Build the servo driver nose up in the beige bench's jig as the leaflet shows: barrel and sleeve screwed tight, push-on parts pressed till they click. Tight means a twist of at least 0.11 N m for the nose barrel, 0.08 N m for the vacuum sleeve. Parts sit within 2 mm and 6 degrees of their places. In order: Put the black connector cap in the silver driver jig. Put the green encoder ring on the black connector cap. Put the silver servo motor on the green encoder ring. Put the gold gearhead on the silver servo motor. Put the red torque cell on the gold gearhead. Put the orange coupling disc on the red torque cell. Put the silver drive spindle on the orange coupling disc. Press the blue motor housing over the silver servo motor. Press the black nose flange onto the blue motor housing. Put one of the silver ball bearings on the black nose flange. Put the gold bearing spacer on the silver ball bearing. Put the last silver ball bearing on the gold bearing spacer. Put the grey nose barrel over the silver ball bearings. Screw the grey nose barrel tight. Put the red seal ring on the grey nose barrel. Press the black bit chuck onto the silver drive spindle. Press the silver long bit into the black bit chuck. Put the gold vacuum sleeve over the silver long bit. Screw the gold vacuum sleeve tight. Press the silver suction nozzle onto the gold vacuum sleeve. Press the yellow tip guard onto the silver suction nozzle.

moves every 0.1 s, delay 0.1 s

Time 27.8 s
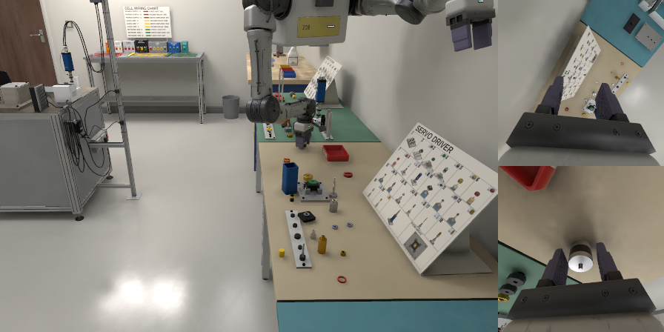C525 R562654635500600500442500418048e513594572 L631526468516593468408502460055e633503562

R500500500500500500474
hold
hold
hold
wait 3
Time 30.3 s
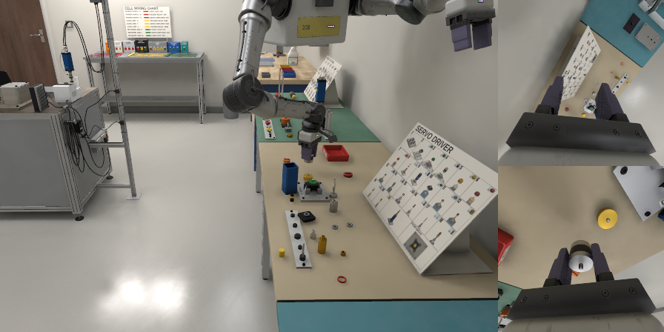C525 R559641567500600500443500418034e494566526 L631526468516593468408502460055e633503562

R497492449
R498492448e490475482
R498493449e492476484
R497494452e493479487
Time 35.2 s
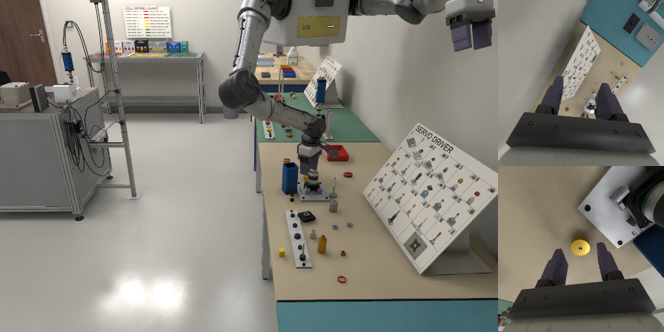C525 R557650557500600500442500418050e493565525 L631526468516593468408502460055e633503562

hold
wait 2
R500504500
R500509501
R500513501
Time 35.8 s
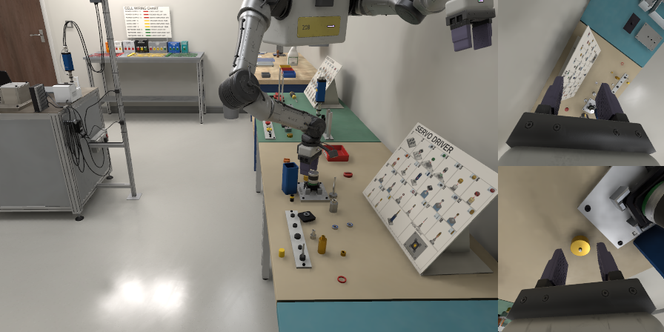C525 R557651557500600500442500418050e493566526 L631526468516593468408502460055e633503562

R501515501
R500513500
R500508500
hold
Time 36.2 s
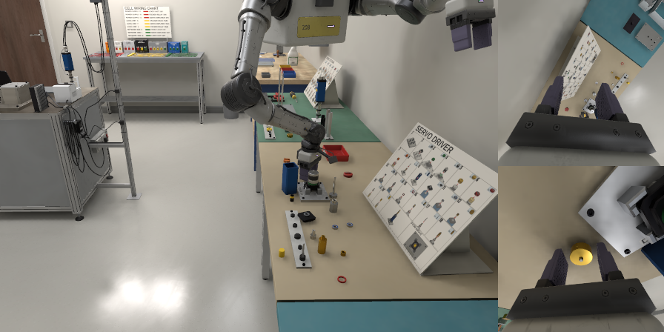C525 R557657557500600500442500418050e494568528 L631526468516593468408502460055e633503562

R500501500
R500500500500500500473
hold
hold
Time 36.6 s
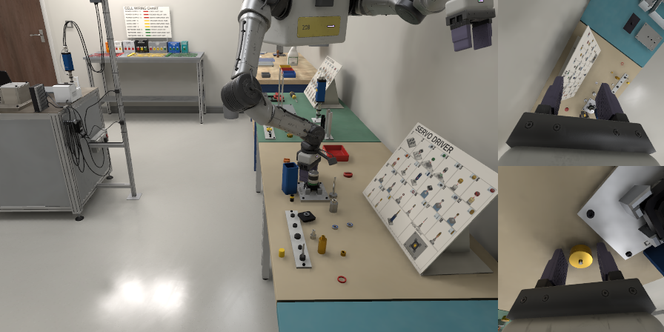C525 R557657557500600500442500418050e494568528 L631526468516593468408502460055e633503562

hold
hold
hold
hold
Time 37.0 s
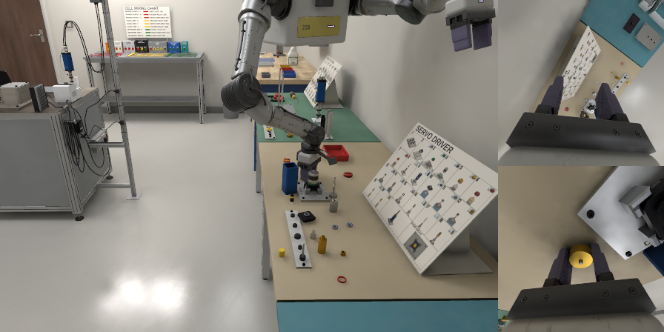C525 R557657557500600500442500418034e494568528 L631526468516593468408502460055e633503562

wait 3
R500492500
R500482500
R500469498e494486488
R500460494e493481485
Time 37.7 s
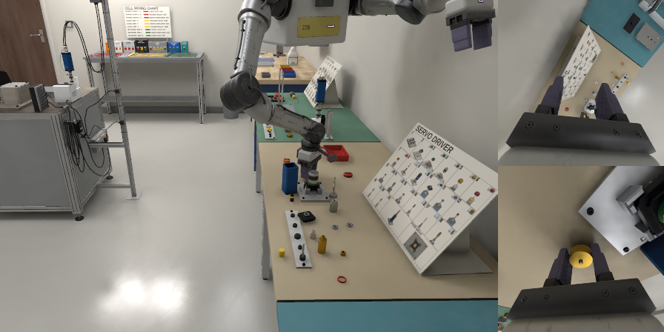C525 R557652557500600500442500418034e492565525 L631527468516593468408502460055e633503562

R500459484e491478483
R499464475e490476483
R499472465
R500480458
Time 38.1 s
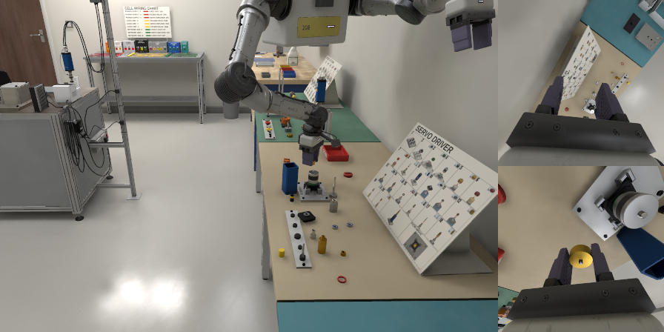C525 R557635549500600500443500418034e488555518 L631527468516593468408502460055e633503562

R500489458
R500496464
R499502476
R500505487
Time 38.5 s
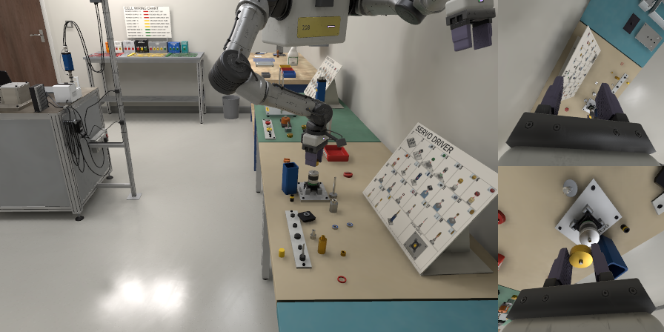C525 R557631532500600500442500418034e486549515 L631526468516593468408502460055e633503562

R500505495
hold
hold
hold
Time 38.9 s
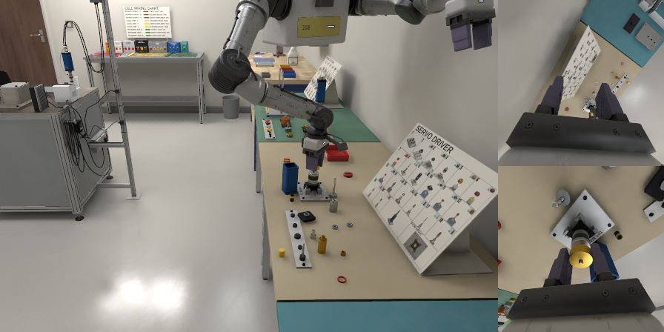C525 R557633530500600500442500418034e486549515 L631526468516593468408502460055e633503562

R500502501
R500504501
R500507500
R500508500
R500506500
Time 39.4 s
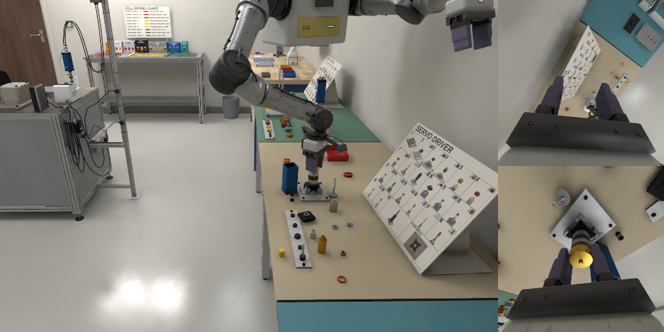C525 R557635530500600500442500418034e486550516 L631526468516593468408502460055e633503562

R500504500
hold
hold
R500500500500500500513
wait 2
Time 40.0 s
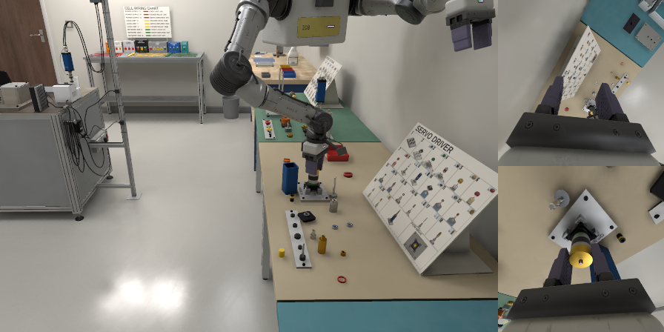C525 R557637530500600500443500418034e487551516 L631526468516593468408502460055e633503562

hold
hold
hold
hold
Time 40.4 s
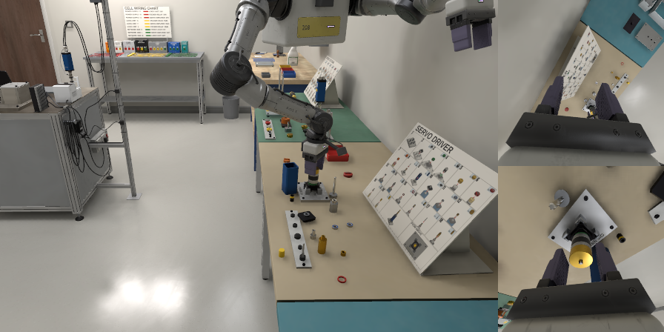C525 R557637530500600500443500418047e487551516 L631526468516593468408502460055e633503562

hold
R500492500
R501483501500500500503e498490495
R508475506
R517474514
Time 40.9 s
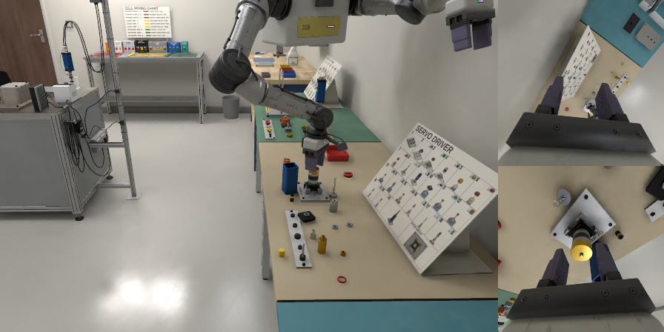C525 R558630531500600500442500418047e487548514 L631526468516593468408501460055e633503562

R527492522
R532512527
R533523529
R532524528e538524511
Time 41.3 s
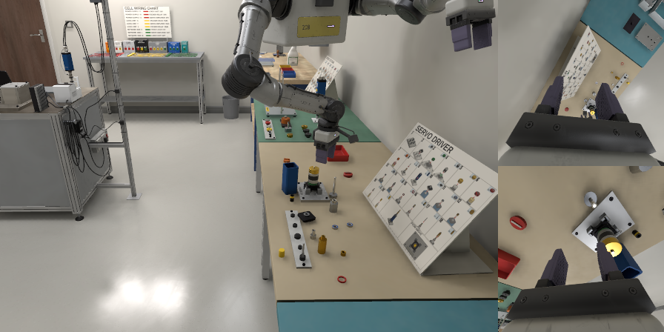C525 R571632542500600500443500418050e499556516 L631527468516593468408502460055e633503562

R532524528e539522513
R534524528
R533524528
R532523528
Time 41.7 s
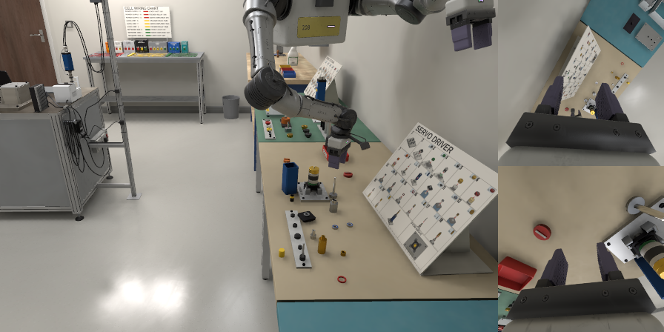C525 R585643554500600500443500418050e516566524 L631526468516593468408502460055e633503562

R530521526
R526518522
R518513515e521507514
R511508509
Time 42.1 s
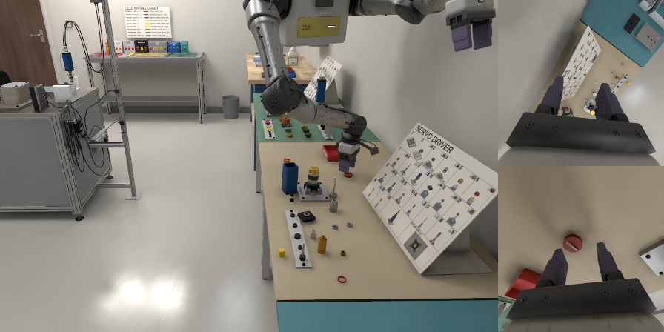C525 R596651564500600500442500418050e528572533 L631527468516593468408502460055e633503562

R505503504
hold
hold
hold
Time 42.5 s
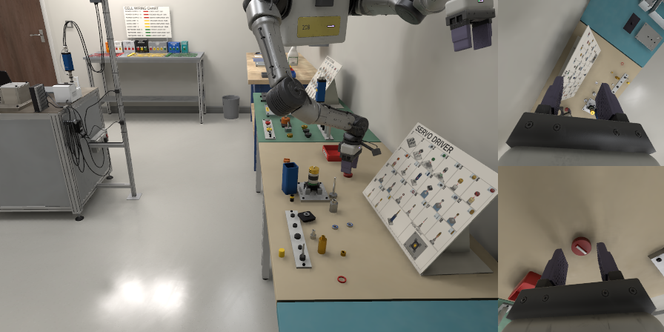C525 R598652565500600500443500418050e530572534 L631526468516593468408502460055e633503562

hold
R500504500
R500507499
R500511500
R500513500
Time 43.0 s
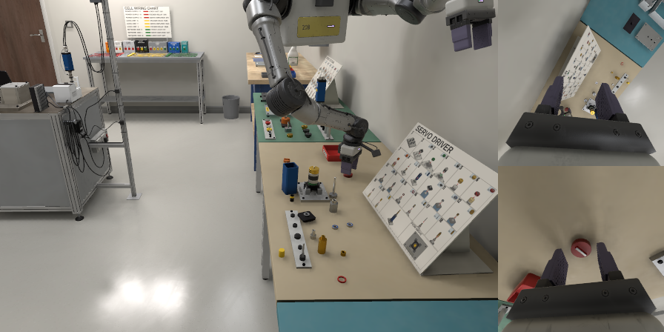C525 R598654565500600500442500418050e530573535 L631526468516593468408502460055e633503562

R500511500
R500506499
hold
R500501500
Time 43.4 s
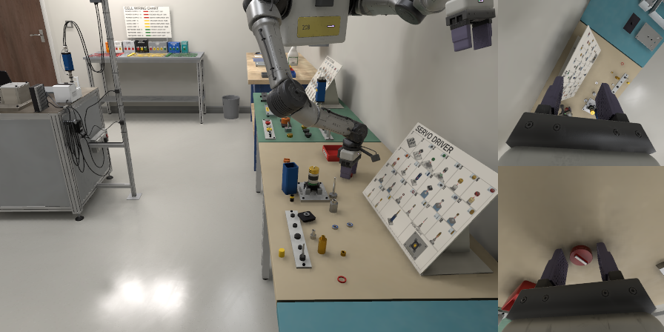C525 R598658565500600500442500418050e531574536 L631526468516593468408502460055e633503562

R500500501500500500473
hold
R500500500
hold
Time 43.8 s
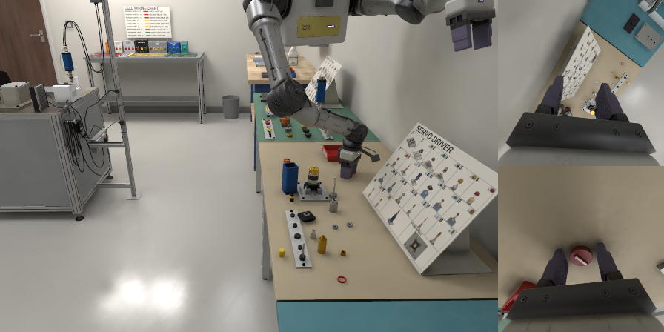C525 R598658565500600500443500418039e531574537 L631526468516593468408502460055e633503562

hold
hold
hold
hold
R497492498500497500500
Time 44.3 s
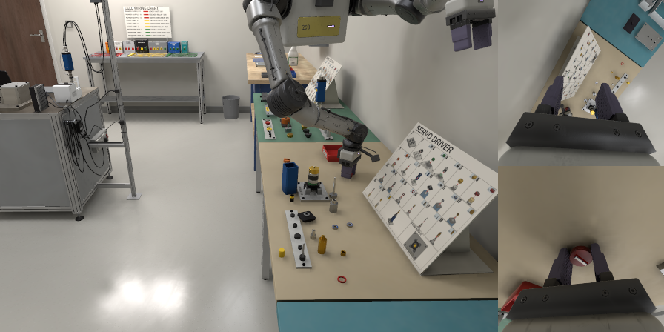C525 R598658565500600500442500418034e531574537 L631526468516593468408502460055e633503562

R494483495500493500500
R487477488500484500500
R481475483500475500500e486476470
R477474480500471500500e485472468
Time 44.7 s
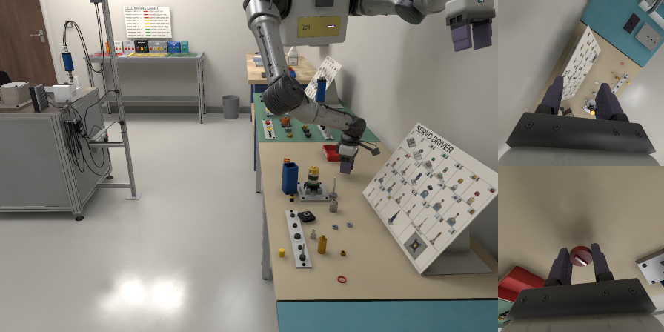C525 R592649561500600500463500407034e526568527 L631527468516593468408502460055e633503562

R477474480500471500500e484471471
R477476481500471501500
R477478481500471501500
R477480480500471500500
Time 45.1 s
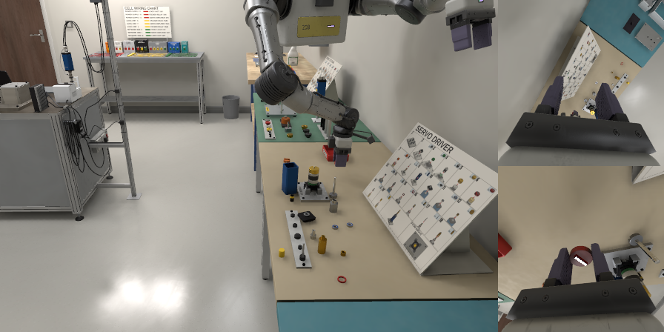C525 R582638552500600500507500400034e518555516 L631526468516593468408502460055e633503562

R476482479500471500500
R474484478500471501500
R472486476500472501500e480469483
R471489475500472500500e479470486
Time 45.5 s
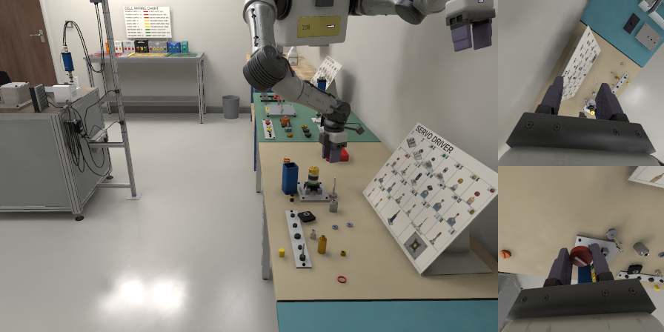C525 R571631542500600500549500413034e510542508 L631527468516593468408502460055e633503562

R471492475500471500500e479472489
R474496478500471501500
R479499482500474501500e483486496
R485502487500484500500e482497501
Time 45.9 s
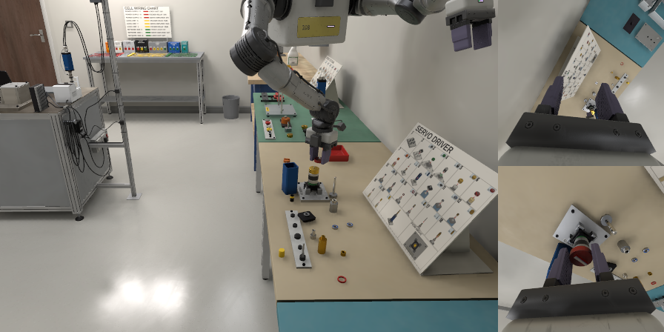C525 R560629532500600500581500441034e501533504 L631526468516593468408502460055e633503562

R489505492500494500500e485503503
R495504496
R499501498
hold
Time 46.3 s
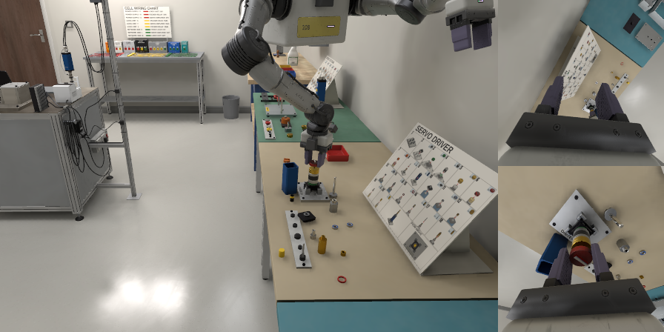C525 R557630530500600500584500445034e497533505 L631526468516593468408502460055e633503562

hold
hold
R500502500
R500504500
R500506500
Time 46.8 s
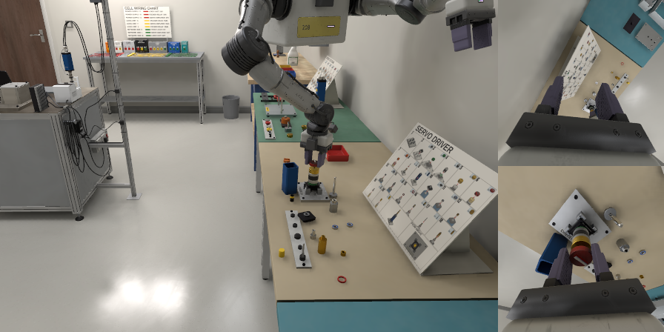C525 R557631530500600500584500445034e497534505 L631526468516593468408502460055e633503562

R500507500
R500506500
R501503500
R501501500
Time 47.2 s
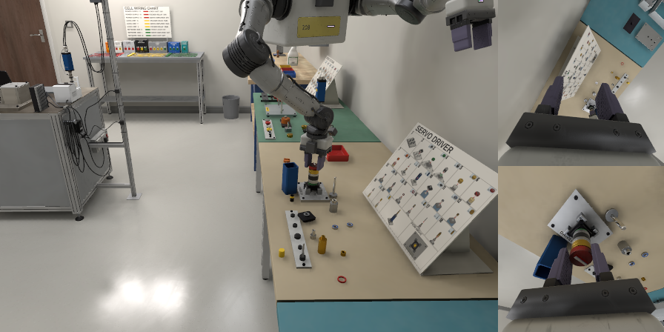C525 R557633530500600500584500445034e498535506 L631526468516593468408502460055e633503562

hold
hold
R500500500500500500513
hold
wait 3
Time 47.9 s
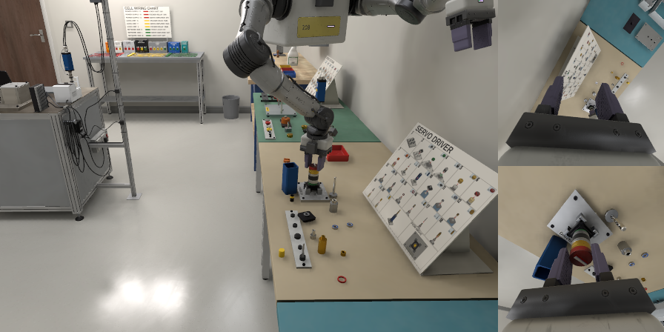C525 R557633530500600500584500445042e498535506 L631526468516593468408502460055e633503562

hold
hold
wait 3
R500492501
R499483504
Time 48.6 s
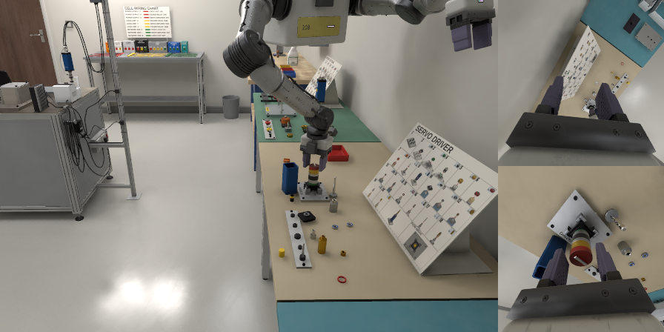C525 R557632530500600500584500445047e498535506 L631527468516593468408502460055e633503562

R495479517
R491482533
R490493544
R489503548501500500496
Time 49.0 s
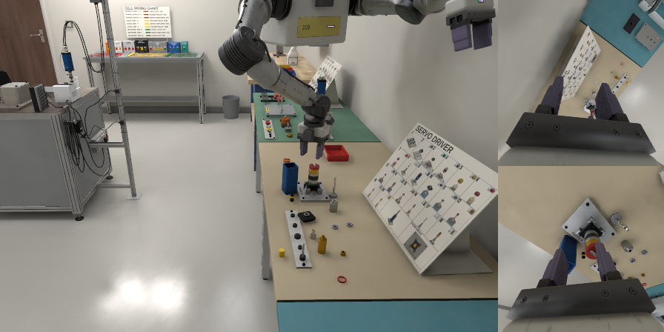C525 R554625543500600500584500445047e495535506 L631526468516593468408502460055e633503562

R489507548
R488509548500500500500e507526511
R489514547e510529513
R490520545
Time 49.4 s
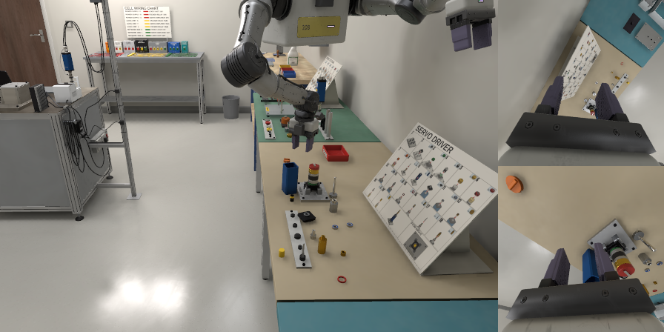C525 R549629564500600500584500445043e497547511 L631526468516593468408502460055e633503562

R489524543
R490527541
R490528540
R490528540e500534529
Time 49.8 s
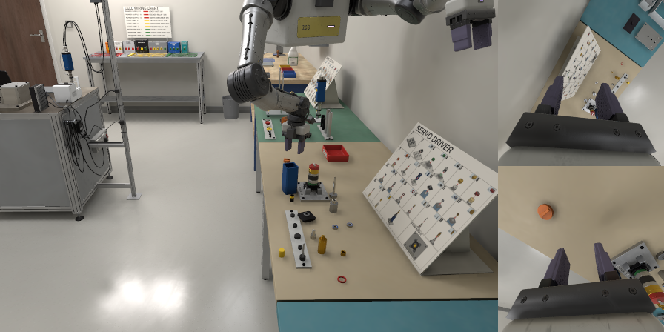C525 R544641582500600500584500445043e500562521 L631526468516593468408502460055e633503562

R491526537e494532532
R492523533
R494516523
R497510513
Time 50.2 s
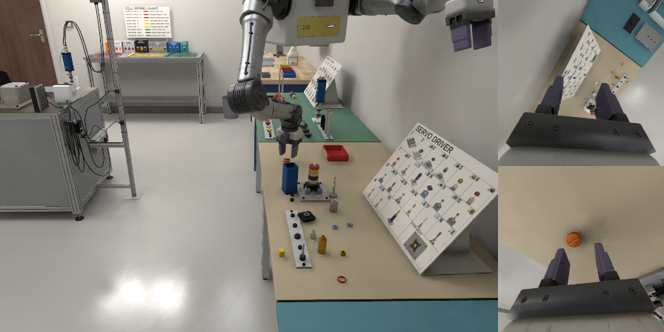C525 R541650595500600500584500445043e499572531 L631527468516593468408502460055e633503562

R498504505
R499501502
R500500500
hold
hold
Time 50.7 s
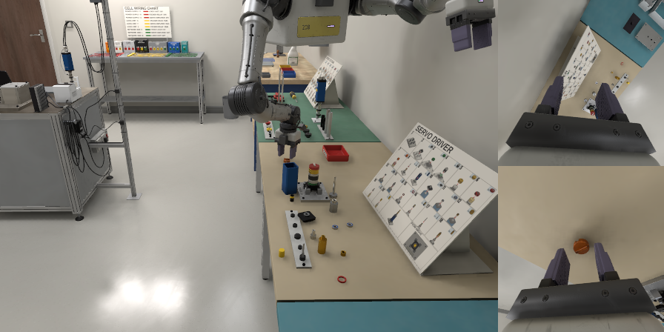C525 R540652598500600500584500445043e499575534 L631526468516593468408502460055e633503562

hold
R501503500
R501507500
R501511501
R500513501
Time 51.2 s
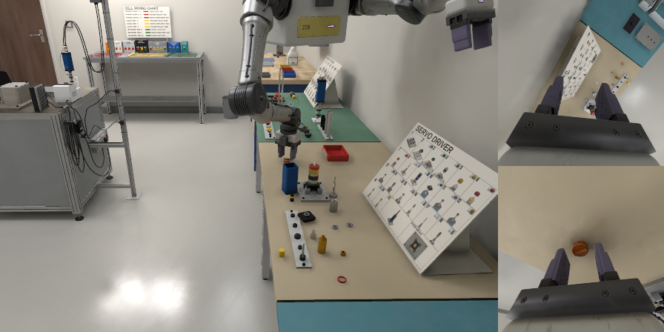C525 R541655598500600500584500445043e499575535 L631526468516593468408502460055e633503562

R500510500
R500506500
R500503499
hold
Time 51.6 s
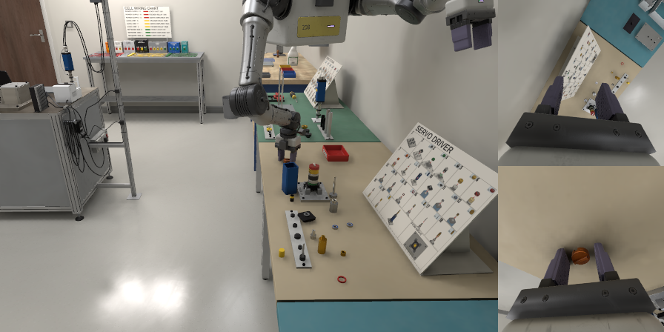C525 R541658598500600500584500445043e500576536 L631526468516593468408502460055e633503562

hold
R500500500500500500473
hold
hold
hold
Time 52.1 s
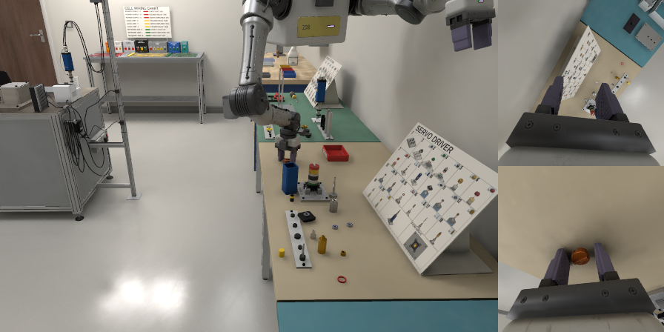C525 R541658598500600500584500445034e500576536 L631526468516593468408502460055e633503562

hold
hold
hold
hold
R501491496
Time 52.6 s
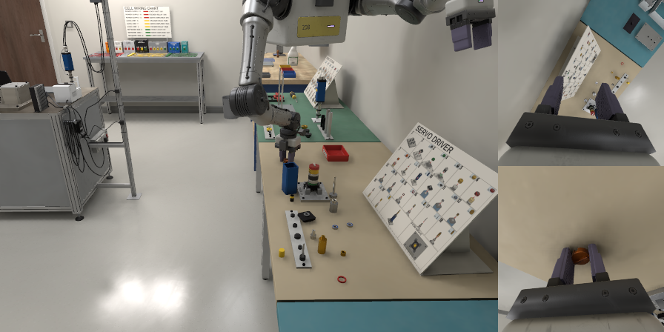C525 R541658598500600500584500445027e500576536 L631526468516593468408502460055e633503562

R502481489500499500500
R506474474500497500500
R509470463500496500500e500472469
R510468457500496500500
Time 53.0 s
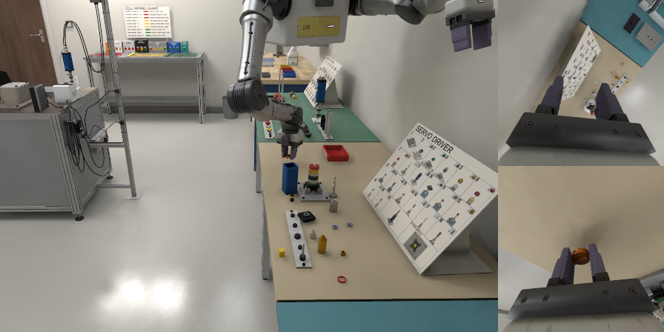C525 R543647588501600500586500448027e499568527 L631527468516593468408502460055e633503562

R510469456500496501500
R511471455500496501500
R512473453500496500500
R512476451500496500500
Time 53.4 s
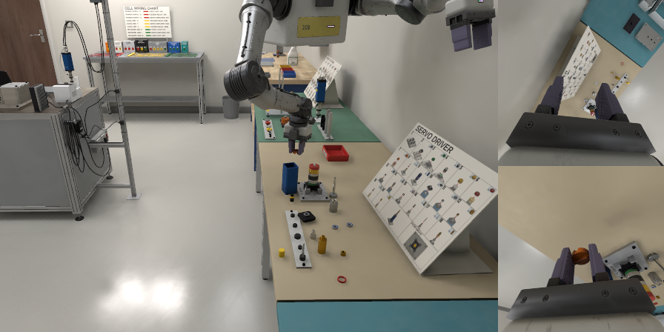C525 R548634568500600500589500454027e497552515 L631526468516593468408502460055e633503562

R511481450500497500500e497463480
R512486448500497500500
R512489447500496500500
R512493450500496500500
